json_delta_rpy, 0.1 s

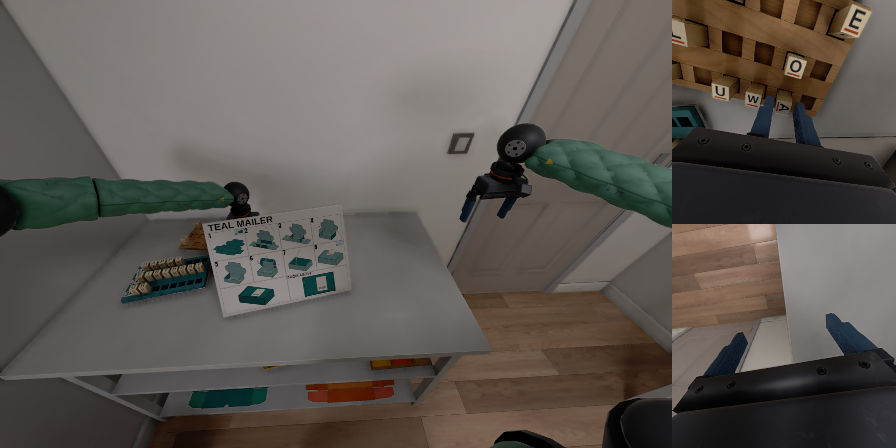R 601 -518 1081, 0 0 -100, 0 100 0, 110. L 859 229 856, 0 0 -100, -16 -99 0, 28. Base. Camera 149 -17 1476, 77 -11 -63, -15 -99 0

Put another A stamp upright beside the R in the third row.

{"left": {"position": {"x": -0.5, "y": -0.1, "z": -2.6}, "rotation": {"roll": 0.0, "pitch": 0.2, "yaw": 0.1}}}
